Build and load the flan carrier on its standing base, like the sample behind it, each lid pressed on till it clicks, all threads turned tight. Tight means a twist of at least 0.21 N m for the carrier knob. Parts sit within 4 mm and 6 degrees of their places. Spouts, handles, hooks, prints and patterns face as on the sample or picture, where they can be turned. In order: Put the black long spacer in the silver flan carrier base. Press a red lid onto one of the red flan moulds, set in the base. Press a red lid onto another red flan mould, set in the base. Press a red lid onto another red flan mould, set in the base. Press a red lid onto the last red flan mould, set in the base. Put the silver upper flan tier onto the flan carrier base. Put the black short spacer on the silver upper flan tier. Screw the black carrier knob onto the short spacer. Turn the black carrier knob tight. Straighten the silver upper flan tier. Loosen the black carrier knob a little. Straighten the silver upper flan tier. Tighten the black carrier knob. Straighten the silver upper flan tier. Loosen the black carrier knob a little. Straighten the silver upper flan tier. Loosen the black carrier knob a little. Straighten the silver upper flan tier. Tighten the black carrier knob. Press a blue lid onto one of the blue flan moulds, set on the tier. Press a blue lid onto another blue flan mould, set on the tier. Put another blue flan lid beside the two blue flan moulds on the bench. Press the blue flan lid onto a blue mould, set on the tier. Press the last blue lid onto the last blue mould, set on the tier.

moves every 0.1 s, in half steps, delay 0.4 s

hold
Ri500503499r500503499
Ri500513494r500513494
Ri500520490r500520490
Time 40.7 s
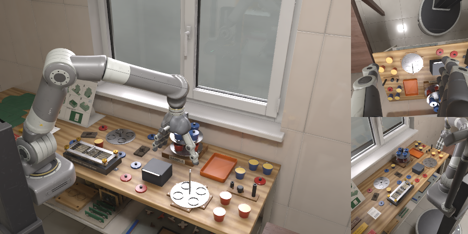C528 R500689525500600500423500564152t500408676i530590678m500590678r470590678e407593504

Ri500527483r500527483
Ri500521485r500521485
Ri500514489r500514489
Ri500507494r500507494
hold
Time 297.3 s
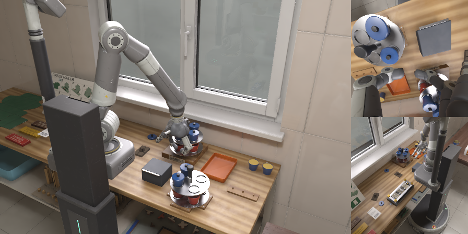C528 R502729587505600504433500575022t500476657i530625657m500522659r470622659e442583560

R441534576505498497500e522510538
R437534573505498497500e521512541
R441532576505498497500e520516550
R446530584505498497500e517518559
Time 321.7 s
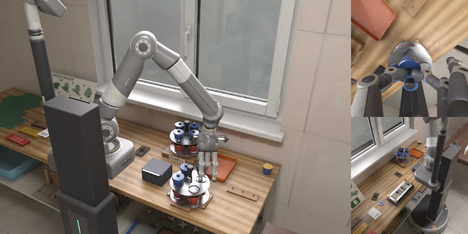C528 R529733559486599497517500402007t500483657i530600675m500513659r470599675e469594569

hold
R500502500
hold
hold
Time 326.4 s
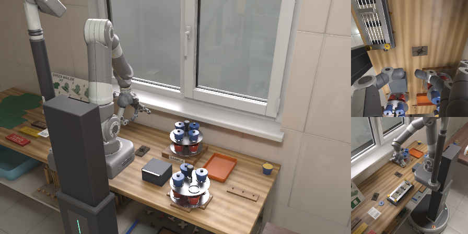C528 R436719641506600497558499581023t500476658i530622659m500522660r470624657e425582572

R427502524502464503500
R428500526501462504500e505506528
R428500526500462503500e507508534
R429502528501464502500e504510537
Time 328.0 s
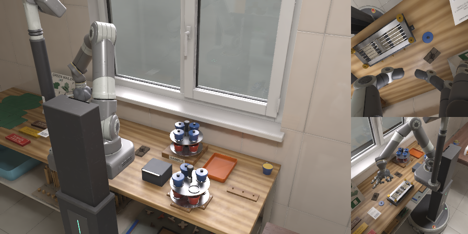C528 R371720665502600501449500586023t500476658i530622659m500522660r470624657e422592602

R446552521501462502500
R457560518500464503500
R467566516500464503500
R474570511501462502500
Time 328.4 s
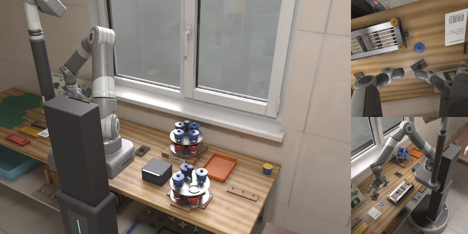C528 R357727671501600501427500568023t500476658i530622659m500522660r470624657e418600615

R480572507501462502500
R489570505501466502500
R495564503500470500500e495546535
R496546501500478500500e500534524
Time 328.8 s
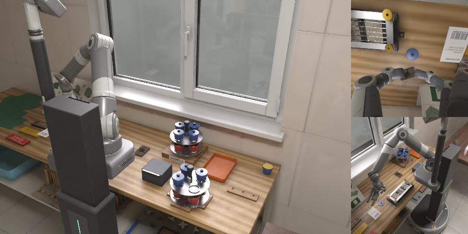C528 R348740675500600500410500544023t500476658i530622659m500522660r470624657e413611627

R499526498501486502500e499518513
R502510499e500504503
Ri500502498r500502498
hold
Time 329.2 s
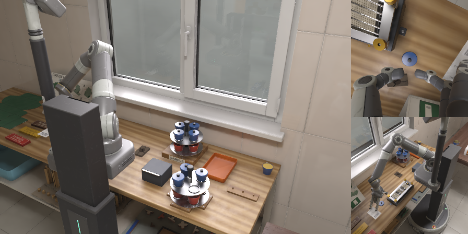C528 R345755676500600499402500521023t500476658i530622659m500522660r470624657e410622636

hold
R500516500i500502498
R500532500r500500499
R502552499499500496500i500499500r500498501
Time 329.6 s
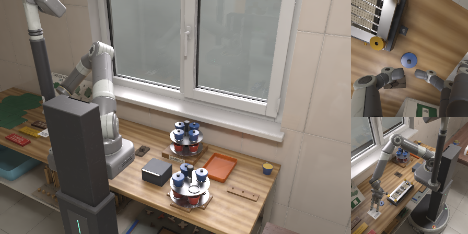C528 R345757676499600500401499517023t500476658i530624658m500522660r470625657e410624637

R500568500i500499500
R499572498i500497502
R499574498493502476500i500496503
R496570498i500494505
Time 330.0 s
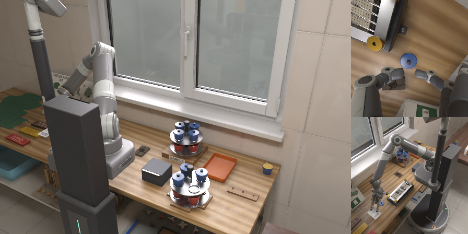C528 R345760676495600501402495517023t500476658i530627654m500522660r470627654e411625638

R490566502i500489510r500488511
R486560508i500487512r500486514
R485558510i500485514r500484516
Ri500484515r500482517
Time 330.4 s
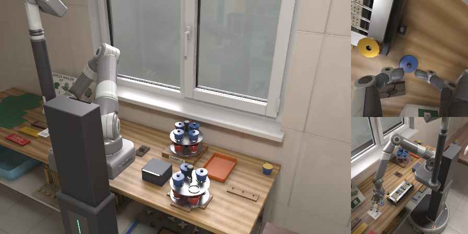C528 R347765675486599502403486518023t500476658i530636645m500522660r470636645e416627640

Ri500484515r500480519
R495504503500500500500i500484514r500479519
Rr500479518
Ri500490507r500483513
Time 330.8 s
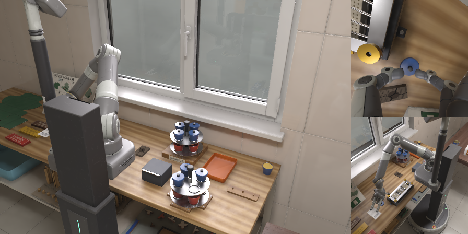C528 R346766674485599501403485521023t500476658i530636644m500522660r470637643e417628641

Ri500495504r500485510
Rr500484511
Ri500497503r500486510
R501512494r500487510
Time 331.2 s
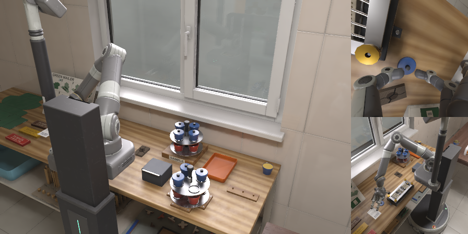C528 R346765675474597504406474523023t500476658i530621658m500522660r470623658e424627640

R501504494r500487510
R499492496i500496504r500488509
R499480496i500496504r500488510
R499468496495498486500i500496504r500488509
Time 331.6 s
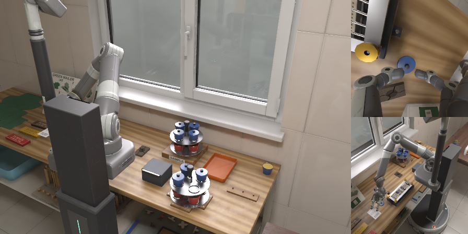C528 R346764675477597504405477522023t500476658i530621659m500522660r470621658e421626640

R499460498497498485500i500503498r500492506e486484490
R497456500497498482500i500507495r500503498e479484488
R498456501495500479500r500514490e467482484
R500458500496500476500i500504497r500514489e458486485
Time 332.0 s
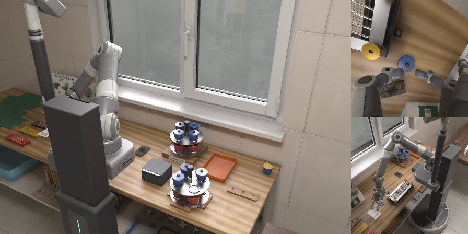C528 R346760674482598502404482522023t500476658i530618662m500522660r470614665e420624638

R500464500496500476500r500510492e458490488
R500472500496500481500
R500482500498500487500
R500490500499500491500i500501499
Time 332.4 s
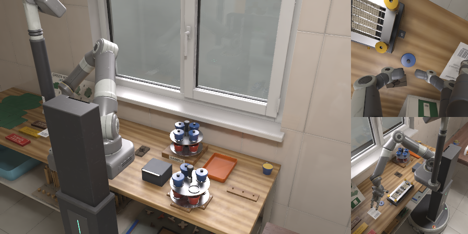C528 R346750674495600499403495522023t500476658i530624658m500522660r470618662e416620635

R500496500
hold
hold
hold
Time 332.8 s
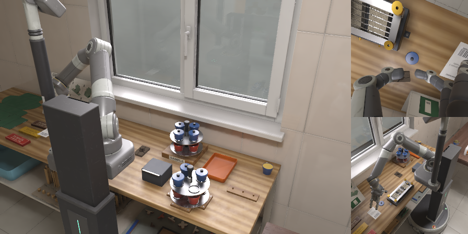C528 R346745674508600497403508522023t500476658i530624658m500522660r470625656e409618633

R500492500500496500500
R500480500501490502500
R502462499501482502500
R503448498501474502500
R503440498500468503500
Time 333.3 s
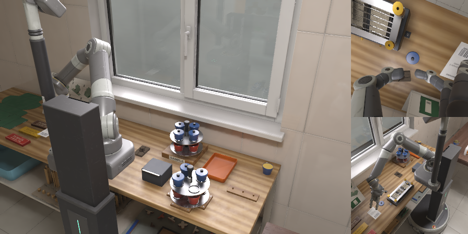C528 R346745674509600497403509522023t500476658i530623658m500522660r470625657e408618633

R503436493500468503500
R508446487500470503500
R512466479500474503500
R513502476500474503500
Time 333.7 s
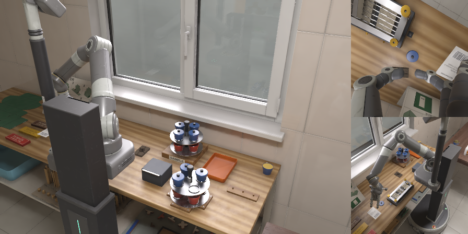C528 R346737674508600499401508509023t500476658i530623658m500522660r470625657e410614630

R514534478498472501500
R509554484498470501500
R504562495500468503500
R499566506500468503500
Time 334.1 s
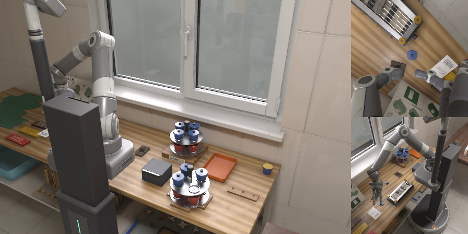C528 R348726671505600501401505486023t500476658i530623658m500522660r470625657e416607624

R495566513500468503500
R489562520500466503500
R488558525500466503500e500552542
R488554525500470503500
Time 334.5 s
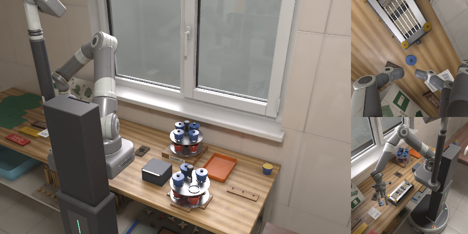C528 R349736668504600501407504463023t500476658i530623658m500522660r470625657e417610627

R489546522500474503500
R491530516500482503500
R494516509500490503500
R499506506501496502500
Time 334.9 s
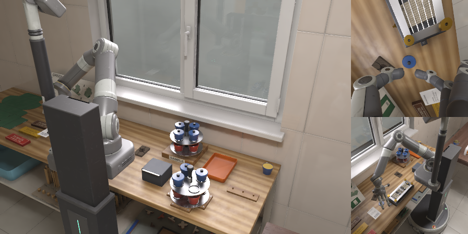C528 R347750672502600500420502440023t500476658i530623658m500522660r470625657e416621636

hold
hold
hold
hold
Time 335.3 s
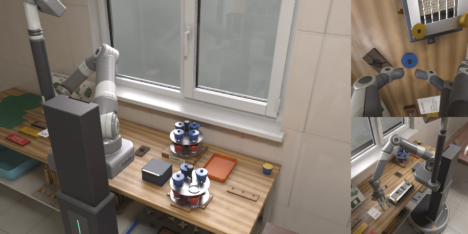C528 R345757676500600500429500429023t500476658i530623658m500522660r470625657e416628641

R499514498
R499530498
R500546500
R502552499
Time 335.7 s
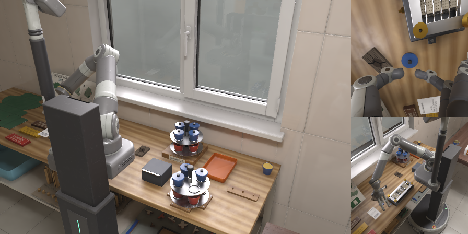C528 R346758676500600500429500429023t500476658i530623658m500522660r470625657e416628641

R502546499
R500534500
R500524500
R500516500
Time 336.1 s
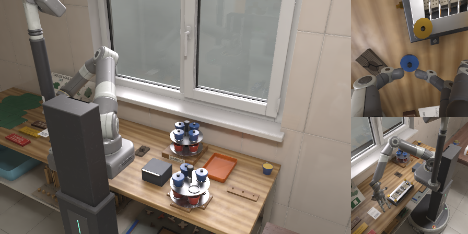C528 R346765676500600500429500429023t500476658i530623658m500522660r470625657e414632643

R500508500
hold
hold
Rt500505500m500496500
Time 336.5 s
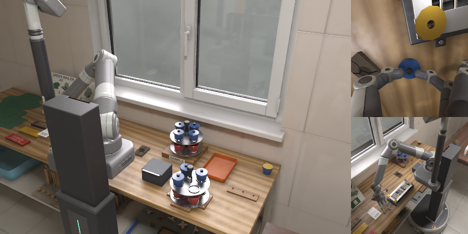C528 R345772676500600500429500429023t500476658i530623658m500522660r470625657e412636645

R502502499
Rm500496500
Rt500503500m500496500
Rt500503500m500496500
Rm500500501
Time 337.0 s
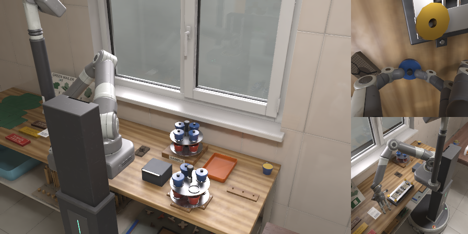C528 R345773676500600500429500429019t500478658i530623658m500520660r470625657e412637645

Rt500503500
Rt500504500
Rm500501500
Rt500499500m500498500
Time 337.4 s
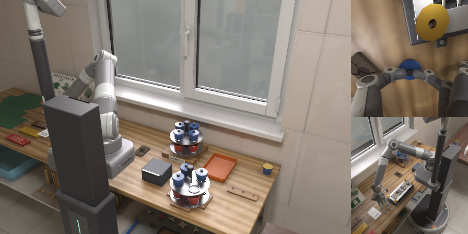C528 R345773676500600500429500429012t500481658i530623658m500517660r470625657e412637645

Rt500501498i500499501m500493497r500496504
Rt500504497i500495504m500489495r500493506
R500492500t500506497i500491507m500489495r500493506
R500474500i500492507r500492506
R506446498500502500500t500506497i500492506r500492506
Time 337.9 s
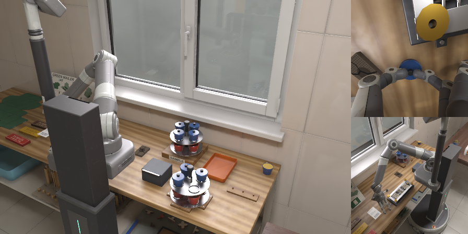C528 R345773676500600500429500429011t500484658i530623658m500518660r470625657e412637645

R517420496500506500500i500492505m500490496r500492506
R533408494500508500500t500506497i500492505r500492505
R550412492498508501500i500492505r500492505e557438463
R568422489498508501500i500492505m500490495r500492505e566442459
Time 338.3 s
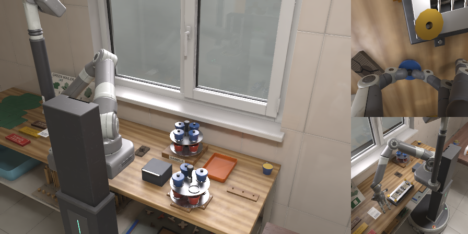C528 R346769676500600500429500429008t500484657i530615665m500515659r470616664e412635645

R582436484497508500500r500492504
R591448483499508498500
R597460481499508498500
R601472481499508498500r500495502
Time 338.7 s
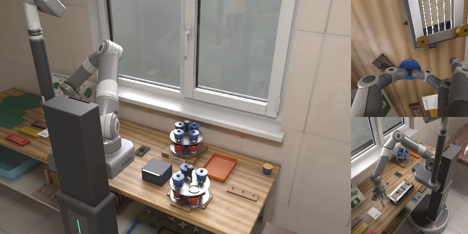C528 R354750674499600501425500433008t500484657i530605672m500515659r470606671e421622637

R604478481499508498500
R602482482497508500500
R597484481498508501500
R580488486500506500500
